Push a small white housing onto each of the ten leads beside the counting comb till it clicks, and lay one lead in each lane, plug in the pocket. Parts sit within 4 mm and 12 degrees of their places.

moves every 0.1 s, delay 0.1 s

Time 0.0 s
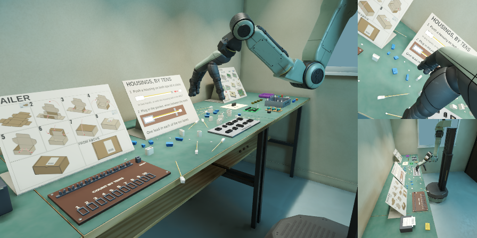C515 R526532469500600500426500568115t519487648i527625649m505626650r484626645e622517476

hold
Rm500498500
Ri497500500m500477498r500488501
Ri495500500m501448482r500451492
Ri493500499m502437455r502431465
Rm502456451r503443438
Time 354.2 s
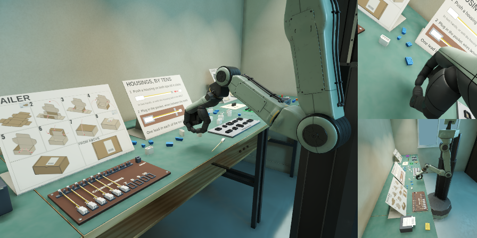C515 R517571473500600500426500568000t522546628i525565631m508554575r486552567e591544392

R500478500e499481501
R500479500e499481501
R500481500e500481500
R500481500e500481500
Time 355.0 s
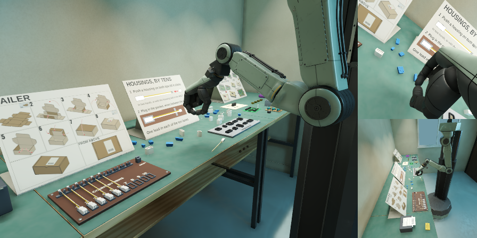C515 R517553473500600500426500568000t522546628i525565631m508554575r486552567e591527392

R500482500e500481500
R500483500e500481500
R500481500e500481500
R500480500e500480500
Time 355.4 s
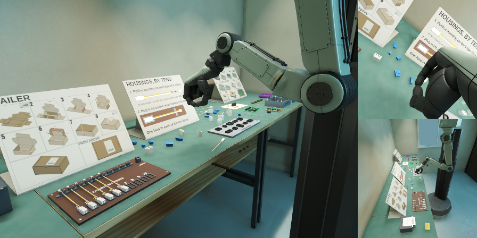C515 R517545473500600500426500568000t522546628i525565631m508554575r486552567e591519392

R500480500e500480500
R500482500e500480500
R500481500e500480500
R500480500e500480500
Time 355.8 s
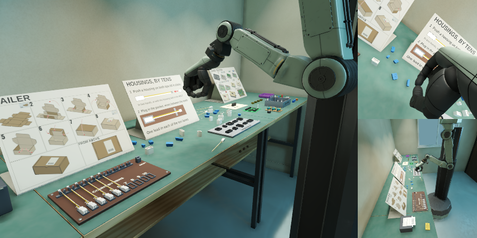C515 R517536473500600500426500568000t522546628i525565631m508554575r486552567e591510392

R500480500e500480500
R500482500e500480500
R500485500e501480499
R500489500e501483498
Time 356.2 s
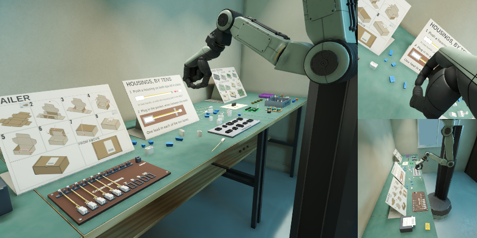C515 R517527473500600500426500568000t522546628i525565631m508554575r486552567e591501392

Re501491499
hold
hold
hold
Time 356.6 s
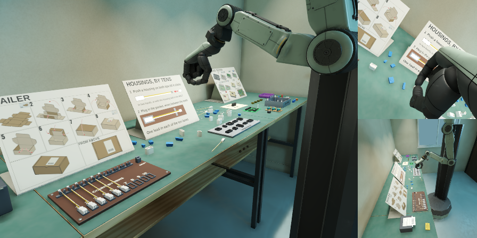C515 R517525473500600500426500568000t522546628i525565631m508554575r486552567e592497391

R500499500
B500500503
B500500509
B500500517
B500500526
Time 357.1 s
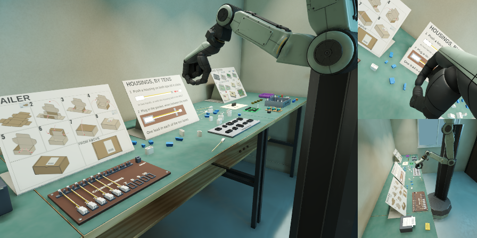C515 R516525471500600500425500566000t522546628i525565631m508554575r486552567e592497391

B500500534
B500500540
Rt502506498i501494497 B500500546
B500500552
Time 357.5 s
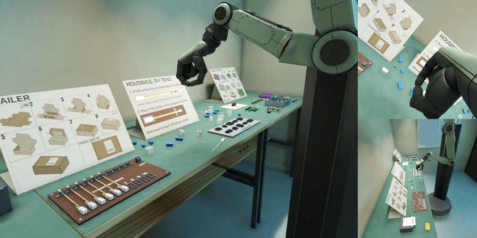C515 R510525462500600500418500558000t522546628i525565631m508554575r486552567e594497391

R500500499 B500500557
B500500560
B500500563
B500500565
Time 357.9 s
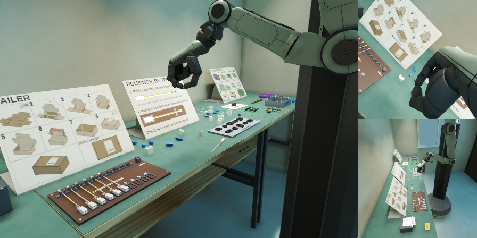C515 R503525446500600500409500542000t522545630i525564630m508554575r486552567e599497392

B500500565
Rt501507496i500497499 B500500565
B500500563
B500500561
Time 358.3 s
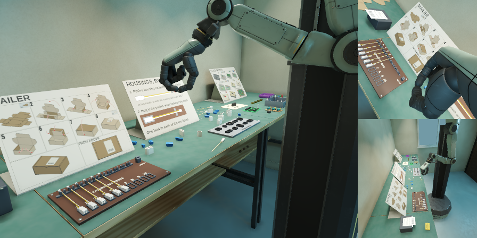C515 R499525428500600500403500523000t523545630i525563629m508554575r486552567e603497393

B500500557
B500500552
B500500547
B500500541
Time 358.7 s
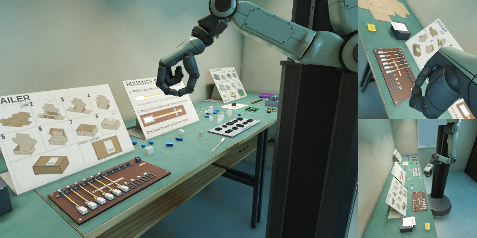C515 R498525413500600500400500508000t523545630i525563629m508554575r486552567e607497395

Rt501508495i500499500 B500500534
B500500526
B500500519
B500500511
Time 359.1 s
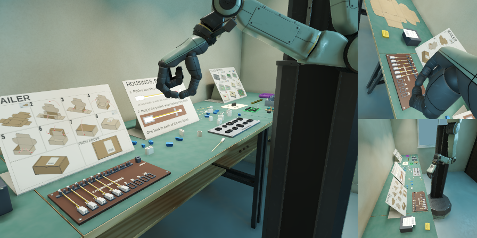C515 R499525402500600500400500496000t523545630i525563629m508554575r486552567e609497397

R499499501 B498500504
B490500500
B478500499
B466500500
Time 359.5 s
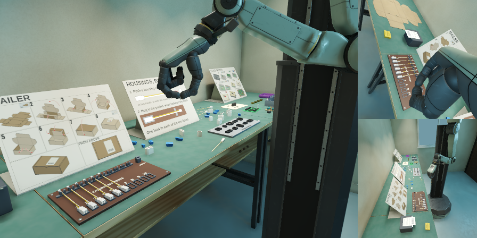C515 R500525402500600501400500495000t523545630i525563629m508554575r486552567e610497398

B457500500
R503499503 B450500500
B447500500
B448500501
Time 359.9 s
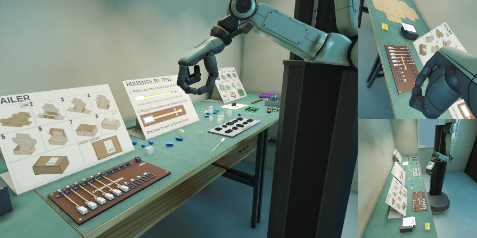C515 R514524418500600500400500495000t523545630i525563629m508554575r486552567e622497412

Rt501508494i500499501 B451500501
B458500500
B467500500
B479500500
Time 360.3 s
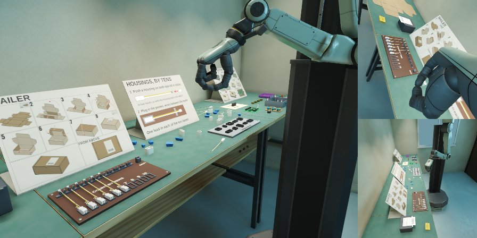C515 R528524434500600500400500495000t523545629i525565630m508554575r486552567e636497428

B491500500
Rt501505498i501494497 B499500497
Rt500501501i502493495 B501500493
B501500487
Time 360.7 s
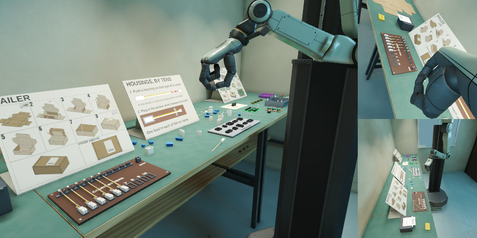C515 R530524437500600500400500496000t523551625i525566632m508554575r486552567e640497432

B500500482
B500500477
B500500473
B500500469
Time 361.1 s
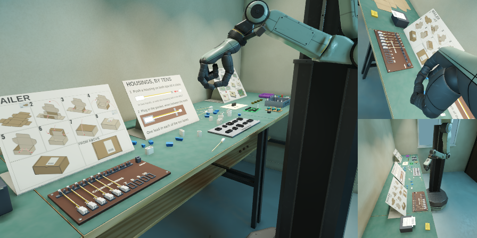C515 R529524443500600500400500501000t523551625i526566632m508554575r486552567e639497432

B500500464
B500500460
B500500456
R500500501 B500500452
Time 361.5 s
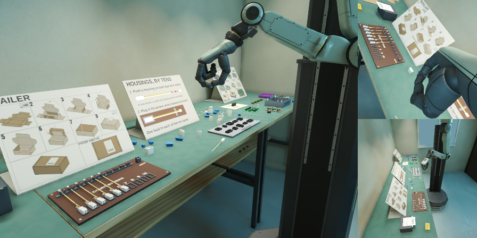C515 R528524453500600500401500513000t523551625i526566632m508554575r486552567e637497430

B500500449
R500500500 B500500446
B500500443
B500500440
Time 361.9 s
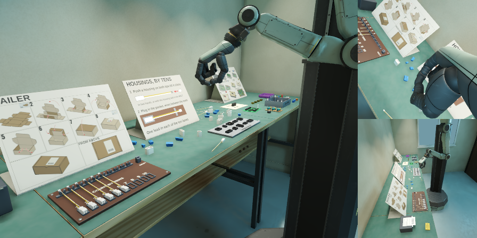C515 R530524469500600500404500529000t523551625i526566632m508554575r486552567e633497429

B500500437
B500500435
B500500434
B500500433
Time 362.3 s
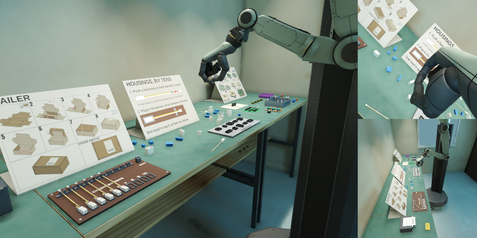C515 R536524487500600500412500547000t523551625i526566632m508554575r486552567e629497427

B500500432
R500500501500501500500 B500500431
B500500430
R500500500 B500500430
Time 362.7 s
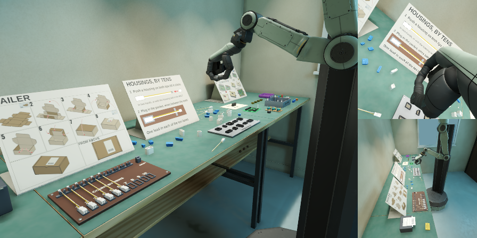C515 R545524506500600500424500565000t523551625i526566632m508554575r486552567e623497427

B500500431
B500500432
B500500434
B500500435
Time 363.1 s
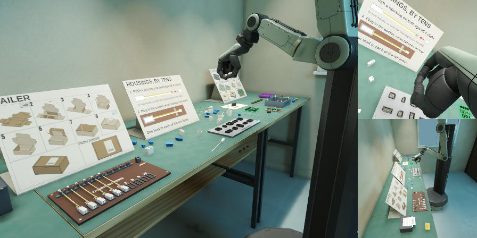C515 R559524521500600500440500580000t523551625i526566632m508554575r486552567e618497428

B500500436
B500500438
B500500441
B500500444
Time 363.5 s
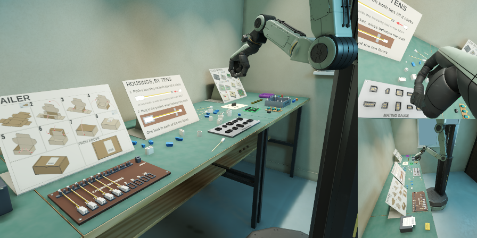C515 R574524533500600500457500590000t523551625i526566632m508554575r486552567e614497430

B500500448
B500500450
B500500454
B500500458
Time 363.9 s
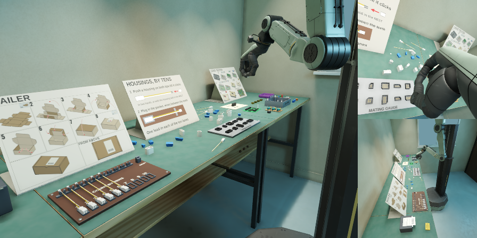C515 R587524540500600500472500596000t523551625i526566632m508554575r486552567e610497432

B500500462
B500500466
R499500499 B500500471
B500500476
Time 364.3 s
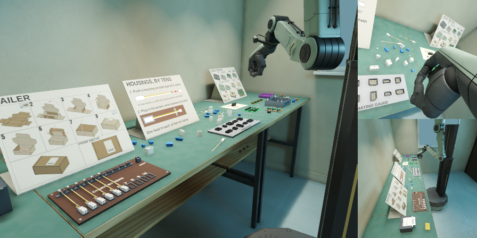C515 R598524543500600500483500599000t523551625i526566632m508554575r486552567e608497433

B500500481
R500500500500499500500 B500500485
B500500490
B500500495
